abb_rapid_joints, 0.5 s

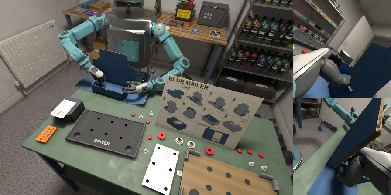R joints 90 29 -78 84 102 -68 -29, 534 -62 848, -16 -4 -99, 15 99 -6, 0, tips 16 35 105, 20 50 106, 7 45 63. L joints 42 48 -39 94 141 -29 -6, 568 138 896, -7 -99 -12, -99 8 -10, 56, tips 16 -12 125, 21 -82 125, 5 -83 125. Torso joints 191. Base. Camera 1263 419 1540, -70 -14 -70, -26 96 6
T_ROB_R: MoveAbsJ [90.5,29.4,-78.1,83.6,101.6,-68.4,-29.1], vmax, fine, tool0;
T_ROB_R: g_MoveTo 0.0;
T_ROB_R: Set_thumb [16.5,35.2,105.2];
T_ROB_R: Set_index [20.2,49.5,106.4];
T_ROB_R: Set_middle [6.6,45.0,63.3];
T_ROB_L: MoveAbsJ [42.2,48.4,-39.4,94.4,140.6,-28.9,-5.6], vmax, fine, tool0;
T_ROB_L: g_MoveTo 55.8;
T_ROB_L: Set_thumb [15.9,-11.5,124.5];
T_ROB_L: Set_index [20.9,-82.0,125.4];
T_ROB_L: Set_middle [4.7,-82.6,125.2];
Set_torso [190.8];
Set_base [0.0,0.0,0.0];

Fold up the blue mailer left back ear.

T_ROB_R: MoveAbsJ [92.4,29.0,-77.2,83.0,102.4,-71.1,-28.8], vmax, fine, tool0;
T_ROB_R: g_MoveTo 9.9;
T_ROB_R: Set_thumb [15.9,25.0,107.4];
T_ROB_R: Set_index [17.5,63.8,107.6];
T_ROB_R: Set_middle [6.6,45.0,66.2];
T_ROB_L: MoveAbsJ [42.3,48.6,-40.6,93.7,140.4,-29.0,-4.4], vmax, fine, tool0;
T_ROB_L: g_MoveTo 55.3;
T_ROB_L: Set_thumb [11.9,-10.2,124.6];
T_ROB_L: Set_index [20.9,-82.2,125.4];
T_ROB_L: Set_middle [-1.3,-78.3,125.0];
Set_base [0.0,-0.2,0.0];
